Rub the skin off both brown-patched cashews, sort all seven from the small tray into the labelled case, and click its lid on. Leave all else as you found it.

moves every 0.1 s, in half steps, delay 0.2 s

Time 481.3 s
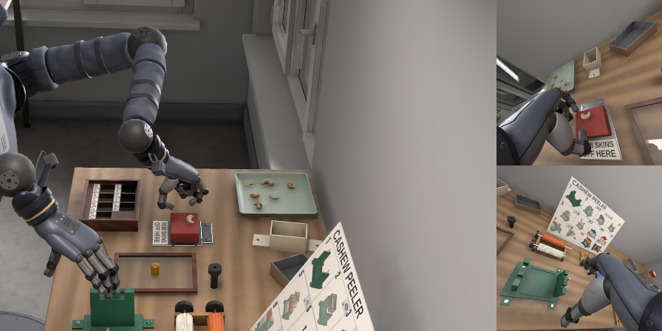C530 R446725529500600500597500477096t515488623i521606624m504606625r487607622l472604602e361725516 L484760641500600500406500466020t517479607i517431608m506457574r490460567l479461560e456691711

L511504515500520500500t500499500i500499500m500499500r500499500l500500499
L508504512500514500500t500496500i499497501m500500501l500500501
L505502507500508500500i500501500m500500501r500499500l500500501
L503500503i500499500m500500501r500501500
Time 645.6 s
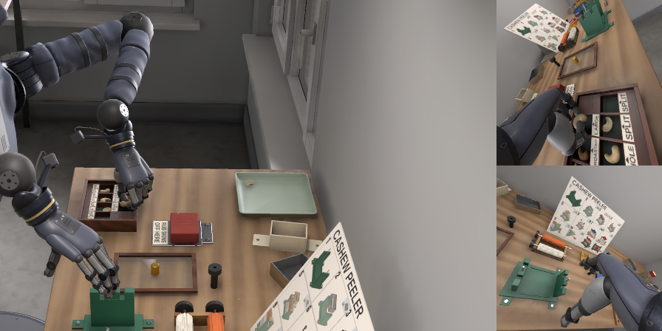C530 R446725529500600500597500477096t515488623i521606624m504606625r487607622l472604602e361725516 L451772656500600500443500582004t518467606i519441608m507456566r490458560l478460554e444700753

hold
hold
hold
hold
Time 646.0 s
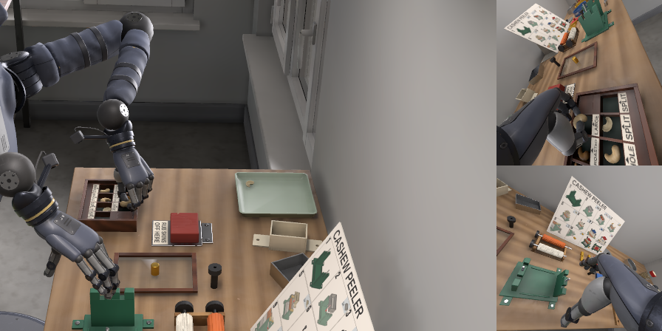C530 R446725529500600500597500477096t515488623i521606624m504606625r487607622l472604602e361725516 L451772656500600500443500582004t518467606i519441608m507456566r490458560l478460554e444700753

hold
hold
hold
hold
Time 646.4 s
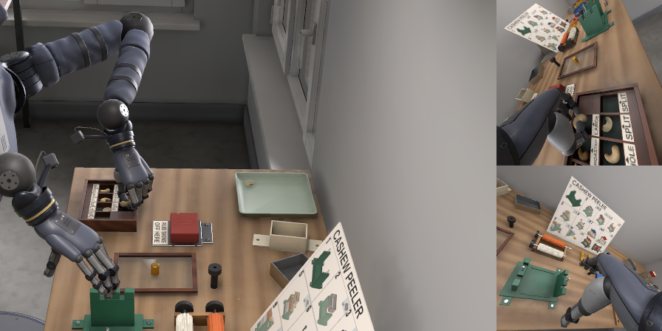C530 R446725529500600500597500477096t515488623i521606624m504606625r487607622l472604602e361725516 L451772656500600500443500582004t518467606i519441608m507456566r490458560l478460554e444700753

hold
hold
hold
hold
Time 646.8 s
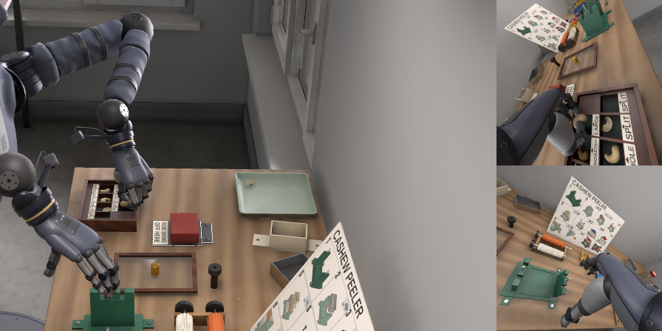C530 R446725529500600500597500477096t515488623i521606624m504606625r487607622l472604602e361725516 L451772656500600500443500582004t518467606i519441608m507456566r490458560l478460554e444700753

hold
hold
hold
hold
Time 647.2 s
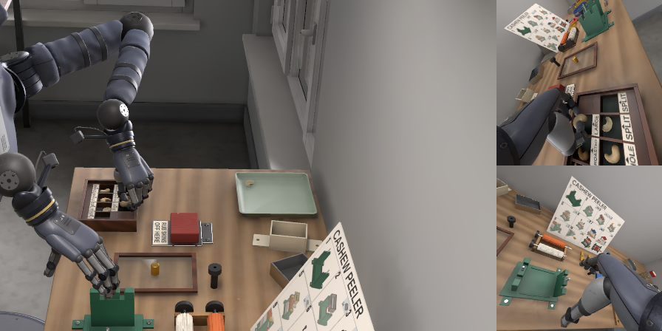C530 R446725529500600500597500477096t515488623i521606624m504606625r487607622l472604602e361725516 L451772656500600500443500582004t518467606i519441608m507456566r490458560l478460554e444700753

hold
hold
hold
hold
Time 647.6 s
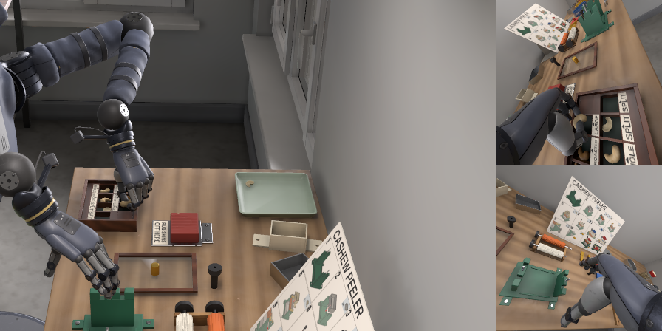C530 R446725529500600500597500477096t515488623i521606624m504606625r487607622l472604602e361725516 L451772656500600500443500582004t518467606i519441608m507456566r490458560l478460554e444700753

hold
hold
hold
hold
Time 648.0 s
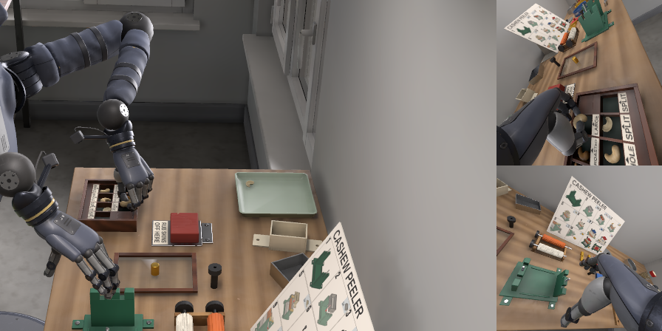C530 R446725529500600500597500477096t515488623i521606624m504606625r487607622l472604602e361725516 L451772656500600500443500582004t518467606i519441608m507456566r490458560l478460554e444700753

hold
hold
hold
hold
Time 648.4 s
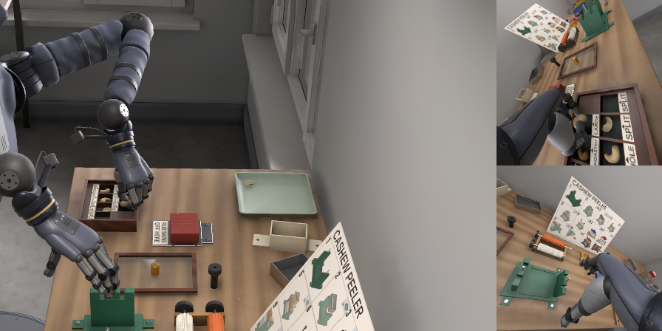C530 R446725529500600500597500477096t515488623i521606624m504606625r487607622l472604602e361725516 L451772656500600500443500582004t518467606i519441608m507456566r490458560l478460554e444700753

hold
hold
hold
hold
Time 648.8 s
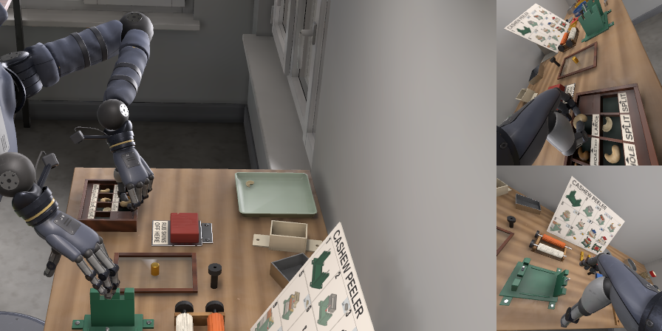C530 R446725529500600500597500477096t515488623i521606624m504606625r487607622l472604602e361725516 L451772656500600500443500582004t518467606i519441608m507456566r490458560l478460554e444700753

hold
hold
hold
hold
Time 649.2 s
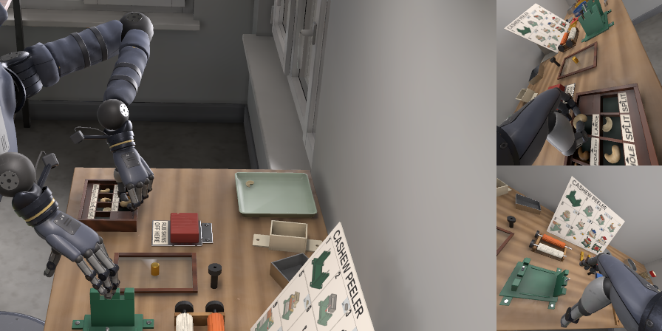C530 R446725529500600500597500477096t515488623i521606624m504606625r487607622l472604602e361725516 L451772656500600500443500582004t518467606i519441608m507456566r490458560l478460554e444700753

hold
hold
hold
hold
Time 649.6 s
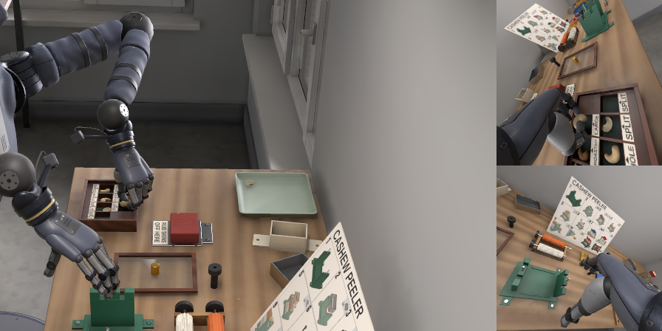C530 R446725529500600500597500477096t515488623i521606624m504606625r487607622l472604602e361725516 L451772656500600500443500582004t518467606i519441608m507456566r490458560l478460554e444700753

hold
Lt501499499
Li500501500
Lt500501500i500499500
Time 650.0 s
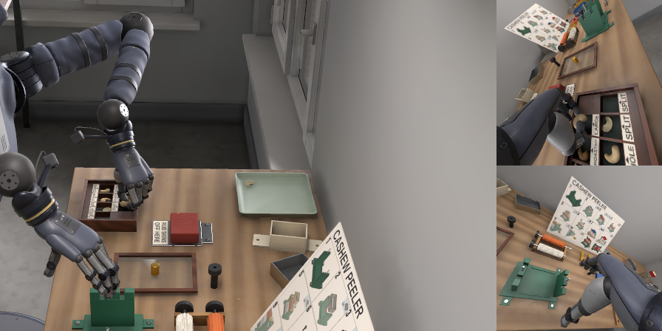C530 R446725529500600500597500477096t515488623i521606624m504606625r487607622l472604602e361725516 L451772656500600500443500582004t518467606i519441608m507456566r490458560l478460554e444700753

Lt499502500i500498500
Lt499504501i500497499
Lt500505501i500496499
Lt500505501i499493500m500501503r500500502l500500502
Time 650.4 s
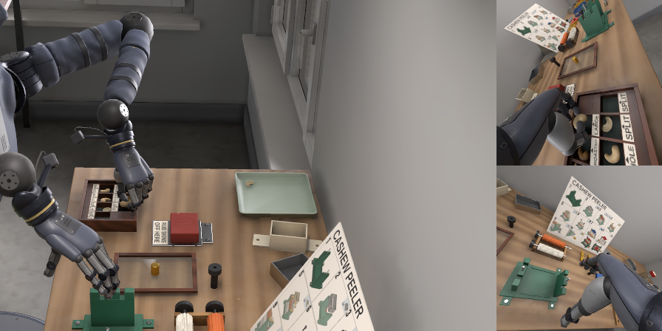C530 R446725529500600500597500477096t515488623i521606624m504606625r487607622l472604602e361725516 L451772656500600500443500582006t518468606i519440609m507456566r490458560l478460554e444700753

Lt500503499i499495500m500501505r500500503l500501504
Lt499501499m499500505r500500503
Lm499500504l501501503
L500498500i499499500m500500503r500500502
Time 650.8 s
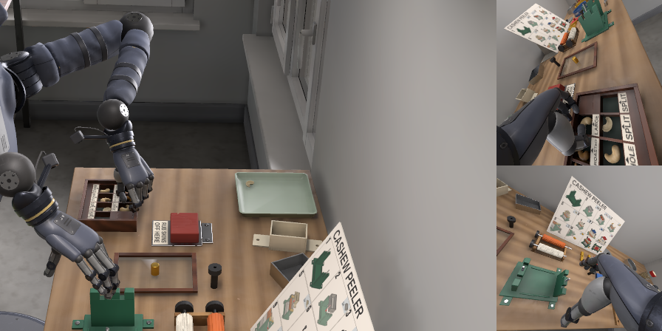C530 R446725529500600500597500477096t515488623i521606624m504606625r487607622l472604602e361725516 L451772656500600500443500582014t518474607i518433608m507457569r490458561l478460556e444700753

L500480500
L500458500m500500501e489468504
L500448500r500501501e486462504
L497452500e486466507
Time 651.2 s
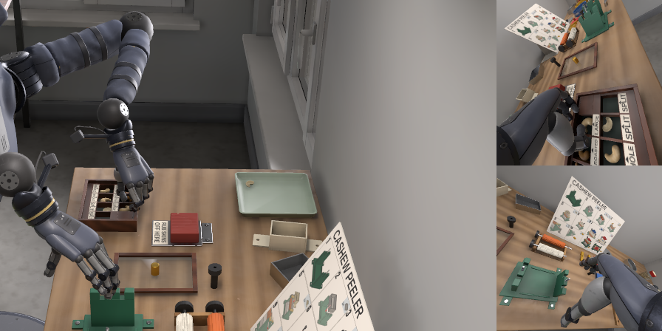C530 R446725529500600500597500477096t515488623i521606624m504606625r487607622l472604602e361725516 L451771656500600500443500582015t517474606i517432608m506457574r490458564l479461559e443699754

L499468502r500501501e490480502
Lr500501501e496492502
L501498498
hold
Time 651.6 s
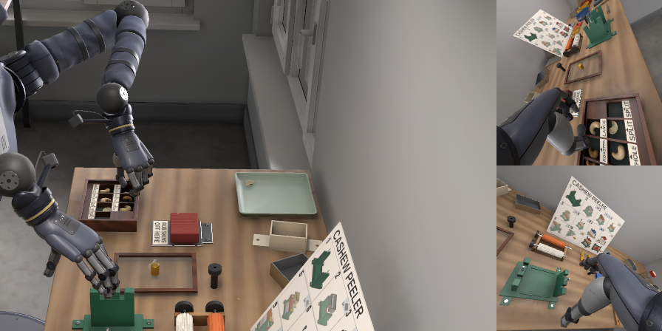C530 R446725529500600500597500477096t515488623i521606624m504606625r487607622l472604602e361725516 L451761656500600500443500582015t517474606i517432608m506457574r490459565l479461559e441692755

hold
hold
hold
L516494509t499508501i499492500
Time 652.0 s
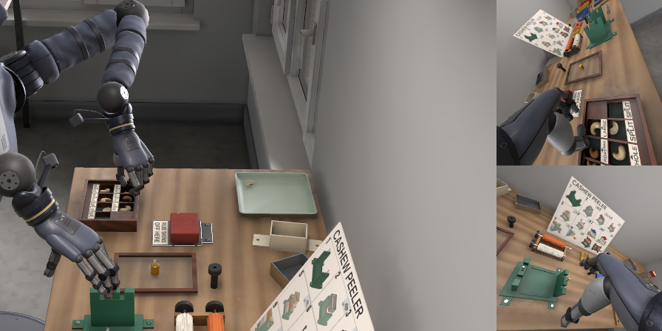C530 R446725529500600500597500477096t515488623i521606624m504606625r487607622l472604602e361725516 L451761656500600500443500582015t517474606i517432608m506457574r490460566l479461559e441692754

L535490517498502499500t498513506i498484508
L560492528497502497500t498516514i498479517
L579496537497502497500t501516516
L590500543494502498500t501510510
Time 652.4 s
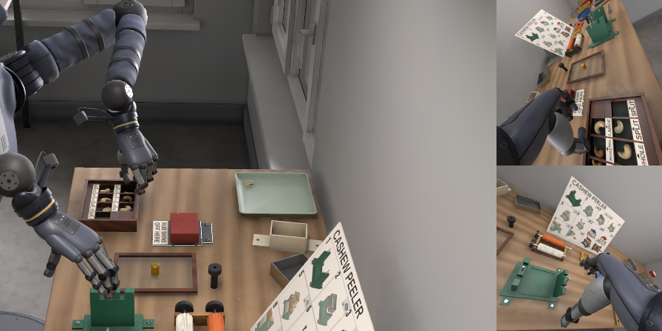C530 R446725529500600500597500477096t515488623i521606624m504606625r487607622l472604602e361725516 L456760658501600499444501583031t516484611i515419614m506457574r490460566l479461559e438693758

L593500543494504498500t501505504
L593500543495504496500t500502501
L594498541495504496500t499501500e495510509
L593500543495504496500
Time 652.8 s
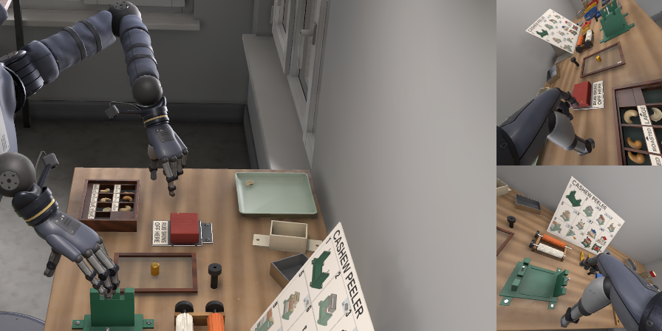C530 R446725529500600500597500477096t515488623i521606624m504606625r487607622l472604602e361725516 L472759666502600496446504584049t516496624i515409625m506457574r490460566l479461559e435697763

L593500543497504495500
L593500543495504496500
L593500543495504496500
L593502543495502496500
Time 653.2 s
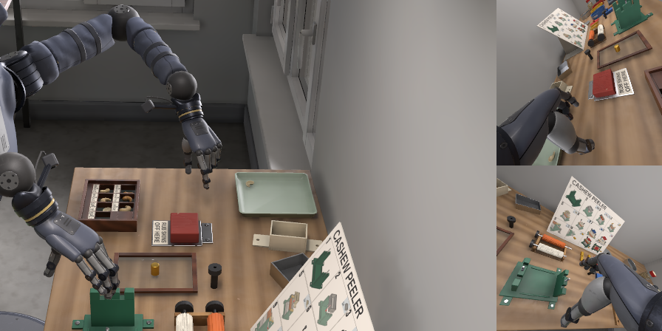C530 R446725529500600500597500477096t515488623i521606624m504606625r487607622l472604602e361725516 L492759675504600493448508585050t515497624i515409625m506457574r490460566l479461559e435700764

L591506541495502496500
L584520538e526522472
L575532533498502496500
L553534524500502497500
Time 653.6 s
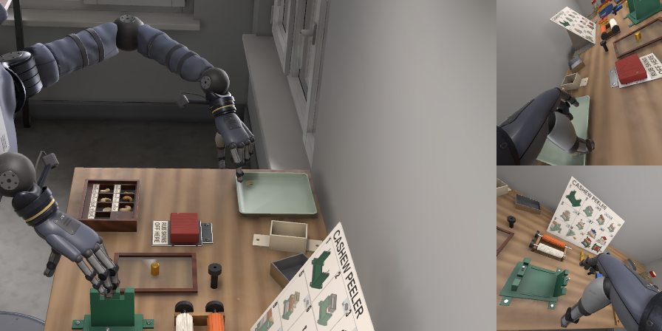C530 R446725529500600500597500477096t515488623i521606624m504606625r487607622l472604602e361725516 L512760684506599489450513586050t515497624i515409625m506457574r490460566l479461559e439706761

L532528515
L515514507
hold
L500500500
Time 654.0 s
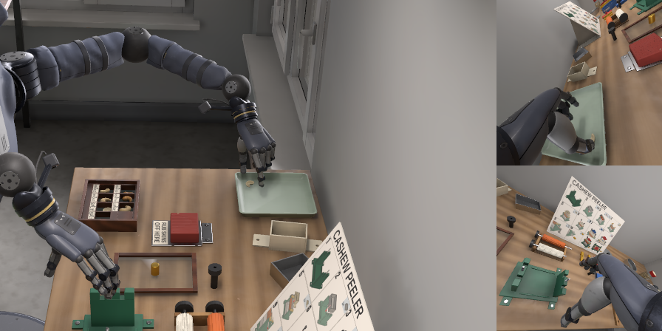C530 R446725529500600500597500477096t515488623i521606624m504606625r487607622l472604602e361725516 L524766689506599488451514586050t515497624i515409625m506457574r490460566l479461559e444711756

hold
hold
hold
hold
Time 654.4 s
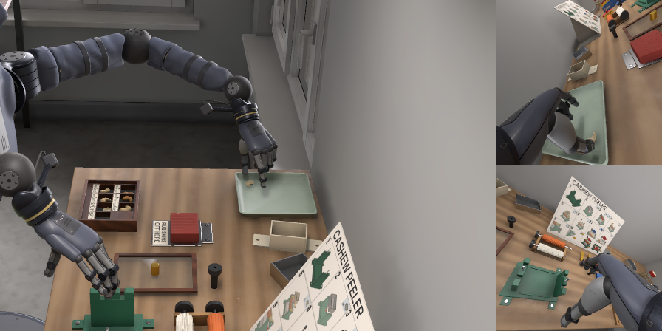C530 R446725529500600500597500477096t515488623i521606624m504606625r487607622l472604602e361725516 L525767690507599488451514586050t515497624i515409625m506457574r490460566l479461559e444712756

hold
hold
hold
hold
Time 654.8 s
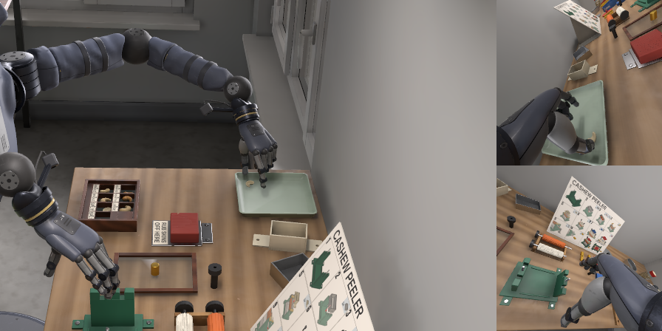C530 R446725529500600500597500477096t515488623i521606624m504606625r487607622l472604602e361725516 L525767690507599488451514586050t515497624i515409625m506457574r490460566l479461559e444712756

hold
hold
hold
hold
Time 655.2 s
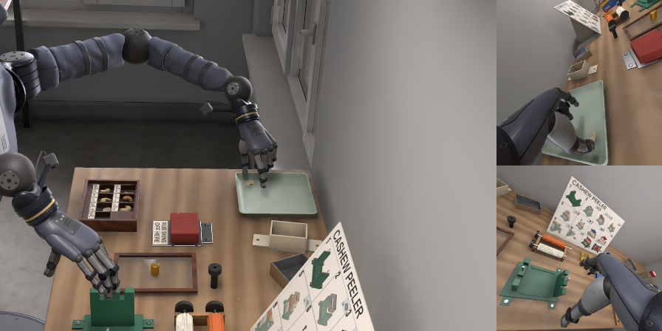C530 R446725529500600500597500477096t515488623i521606624m504606625r487607622l472604602e361725516 L525767690507599488451514586050t515497624i515409625m506457574r490460566l479461559e444712756

hold
hold
hold
hold
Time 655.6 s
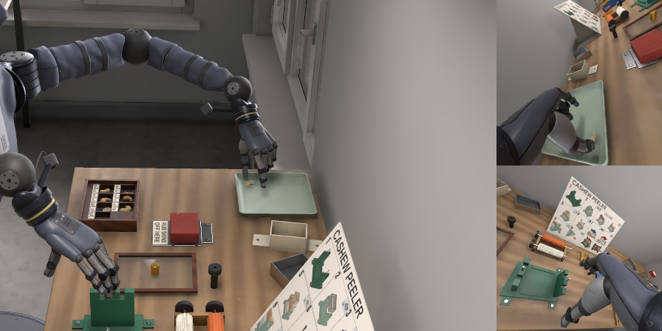C530 R446725529500600500597500477096t515488623i521606624m504606625r487607622l472604602e361725516 L525767690507599488451514586050t515497624i515409625m506457574r490460566l479461559e444712756

hold
L500512500
L500524500
L500528500
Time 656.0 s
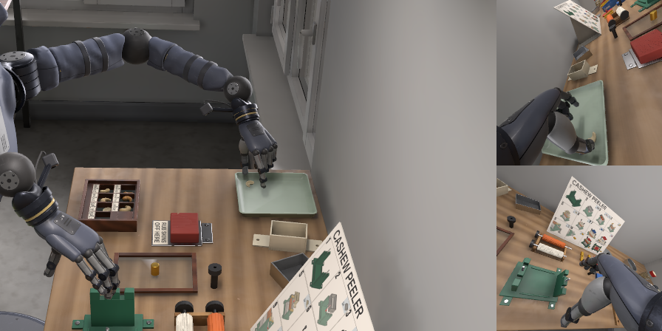C530 R446725529500600500597500477096t515488623i521606624m504606625r487607622l472604602e361725516 L525767690507599488451514586050t515497624i515409625m506457574r490460566l479461559e444712756

L500524500
L500514500
L498506499
L500502497
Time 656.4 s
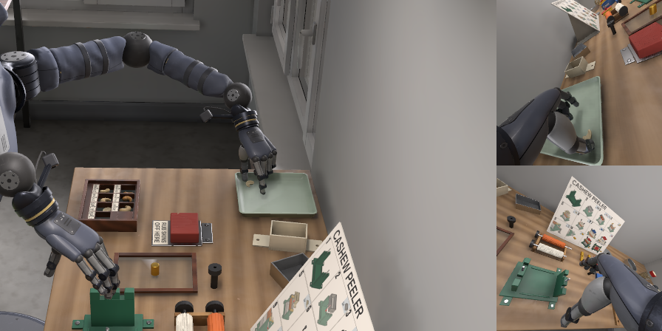C530 R446725529500600500597500477096t515488623i521606624m504606625r487607622l472604602e361725516 L525772690507599488451514586050t515497624i515409625m506457574r490460566l479461559e444714755

L504502495
L508502494
L509502489
L510502488t499499500
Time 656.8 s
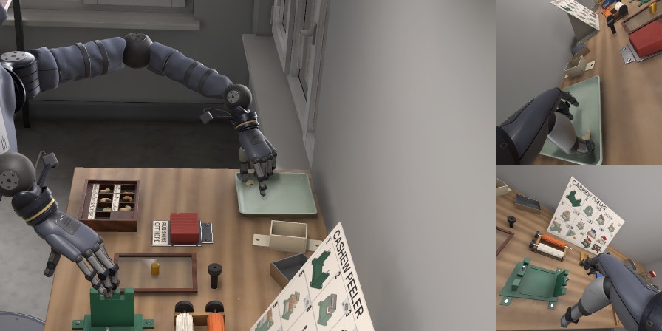C530 R446725529500600500597500477096t515488623i521606624m504606625r487607622l472604602e361725516 L525773689507599488451514586051t515498624i515409625m506457574r490460566l479461559e445714755

L513502488
L512502489t499498501
L509502492
hold
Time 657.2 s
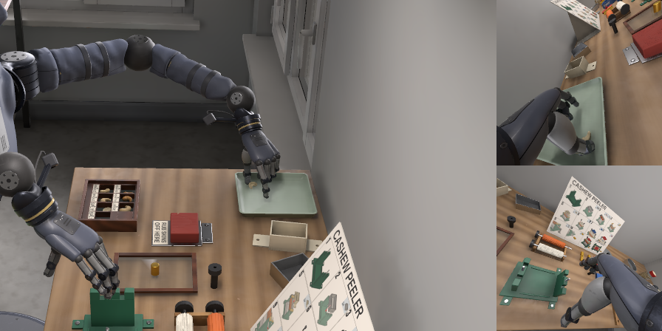C530 R446725529500600500597500477096t515488623i521606624m504606625r487607622l472604602e361725516 L527773687507599488451513586052t515499624i515409625m506457574r490460566l479461559e447715752

L501500498t499496500
L500486500e499488502
L502470501t500496500e497480503
L502462501t501500500
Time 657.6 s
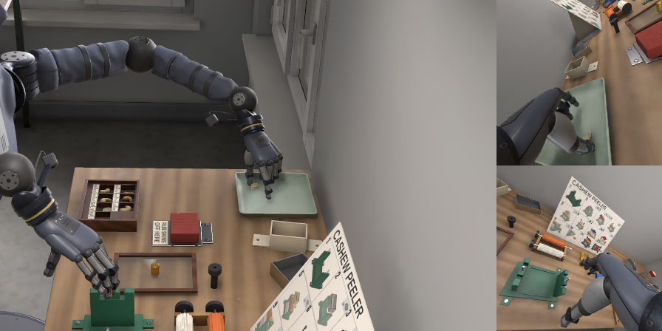C530 R446725529500600500597500477096t515488623i521606624m504606625r487607622l472604602e361725516 L528773686507599488451513586051t515499625i515409625m506457574r490460566l479461559e447715750

L500468500
L500482500t500502500
L500494500
Lt500501500
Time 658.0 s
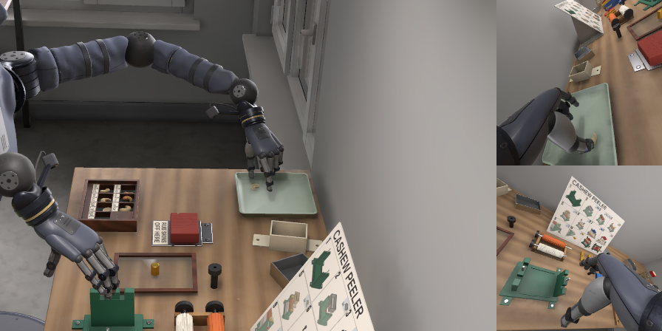C530 R446725529500600500597500477096t515488623i521606624m504606625r487607622l472604602e361725516 L529766686507599488451514586049t515496625i515409625m506457574r490460566l479461559e447711751

hold
hold
hold
hold
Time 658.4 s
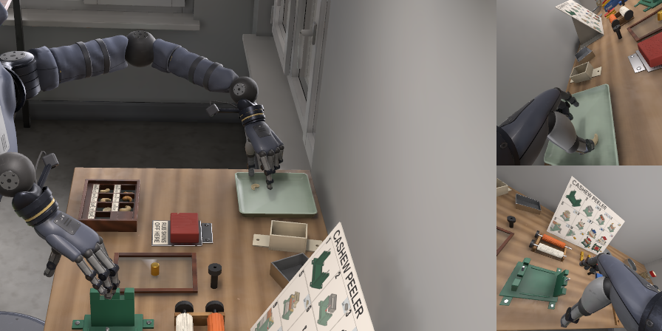C530 R446725529500600500597500477096t515488623i521606624m504606625r487607622l472604602e361725516 L529766686507599488451514586050t515498625i515409625m506457574r490460566l479461559e447711751

hold
hold
hold
hold
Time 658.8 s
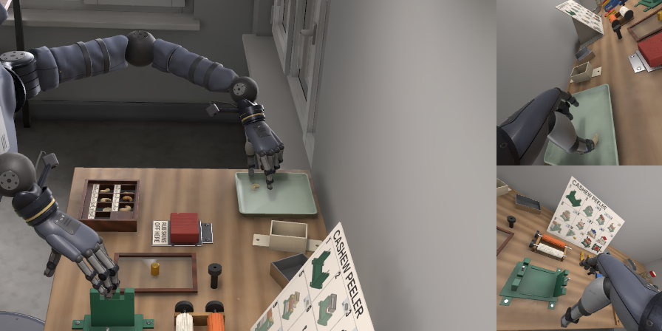C530 R446725529500600500597500477096t515488623i521606624m504606625r487607622l472604602e361725516 L529766686507599488451514586050t515498625i515409625m506457574r490460566l479461559e447711751

hold
hold
hold
hold
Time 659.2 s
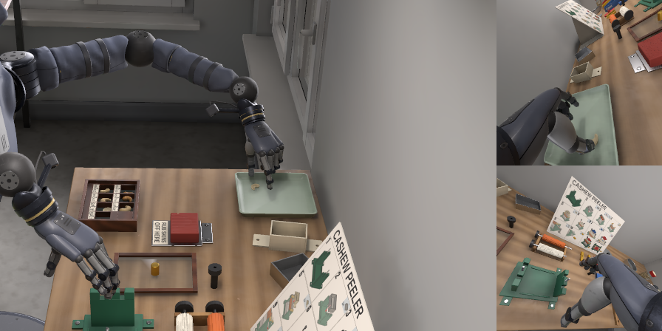C530 R446725529500600500597500477096t515488623i521606624m504606625r487607622l472604602e361725516 L529766686507599488451514586050t515498625i515409625m506457574r490460566l479461559e447711751

hold
hold
hold
hold
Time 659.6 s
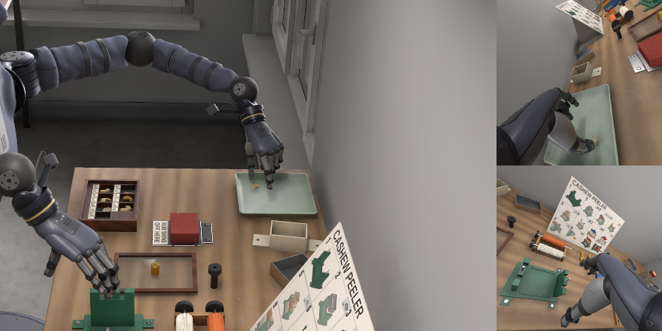C530 R446725529500600500597500477096t515488623i521606624m504606625r487607622l472604602e361725516 L529766686507599488451514586050t515498625i515409625m506457574r490460566l479461559e447711751

L498502511503490503500t500499500i500503498
L496504523509478505500t501495496i501512485
L495506533512468508500t500490488i501512483
L494506537512466510500t500489483i501509487
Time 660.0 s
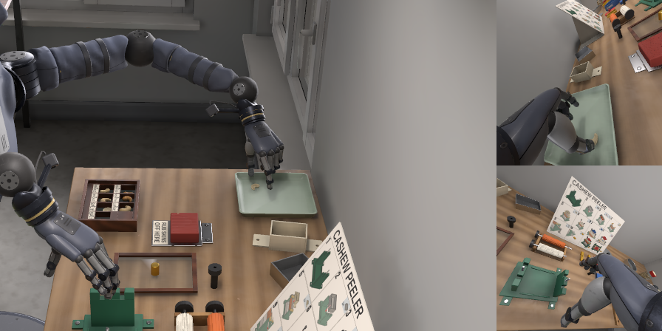C530 R446725529500600500597500477096t515488623i521606624m504606625r487607622l472604602e361725516 L528766687506599490447512584048t515497624i515412624m506457574r490460566l479461559e446709752

L495506530511472509500t500491486i501509495e492466503
L499504520508480507500t501489493i501510499e496474499
Lt502490498i501505500
L499500504t501492499i500502500
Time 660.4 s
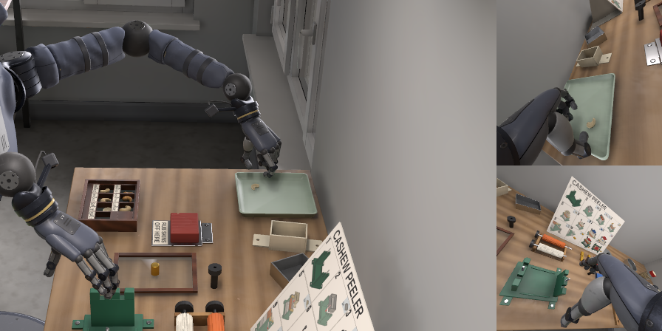C530 R446725529500600500597500477096t515488623i521606624m504606625r487607622l472604602e361725516 L527767694502600498431502572028t516484609i516426608m506457574r490460566l479461559e445704753

Lt500499499i501503499m500500499r500500499
Lt499503500i500503500m500500501r499500500
Lt500499500
Lt501497500m500500501r500500501
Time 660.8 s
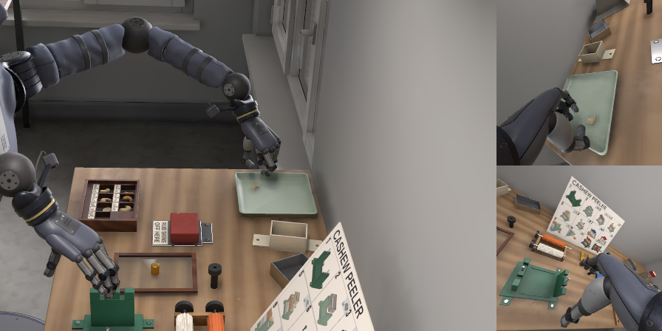C530 R446725529500600500597500477096t515488623i521606624m504606625r487607622l472604602e361725516 L527767695500600500428500569015t517474606i517432607m506457574r490460566l479461559e444703753

L500500500500498500500
Lt500496499i501506498m500500498r500499499l500500499
Lt500499500i500501500m500500499r500499500l500500501
Li500499500l500500501
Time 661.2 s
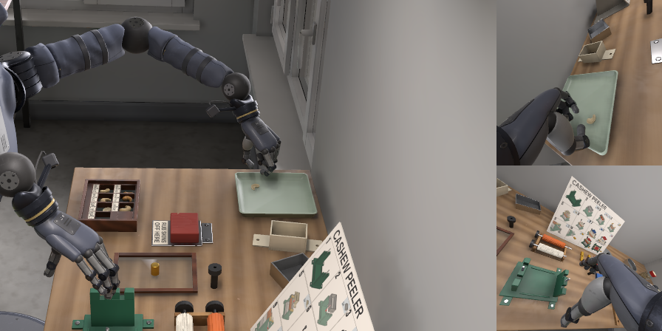C530 R446725529500600500597500477096t515488623i521606624m504606625r487607622l472604602e361725516 L527767695500600500427500569013t517473606i517434608m506457575r490460566l479461559e444703753

Lm500500501r500500501
hold
hold
hold
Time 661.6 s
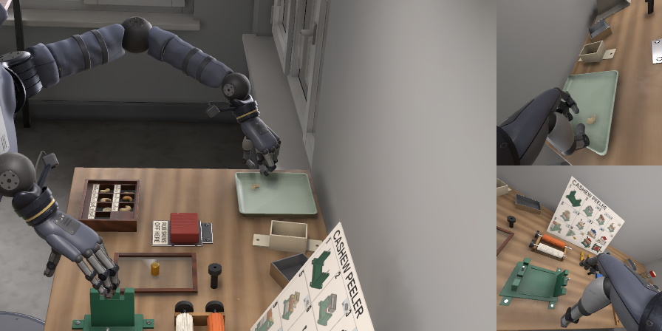C530 R446725529500600500597500477096t515488623i521606624m504606625r487607622l472604602e361725516 L527767695500600500427500568012t517472606i518435607m506457574r490459566l479461560e444703753

hold
hold
hold
hold
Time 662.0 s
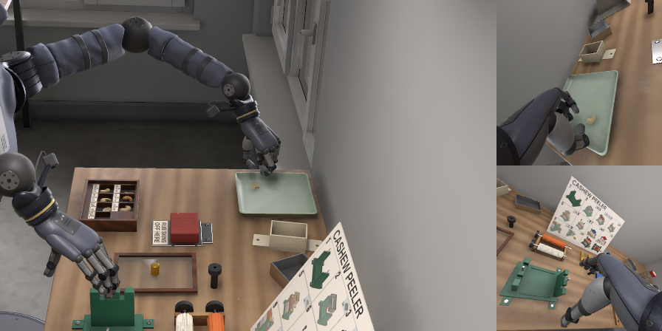C530 R446725529500600500597500477096t515488623i521606624m504606625r487607622l472604602e361725516 L527767695500600500427500568012t517472606i518434607m506457574r490459566l479461560e444703753

hold
hold
hold
hold
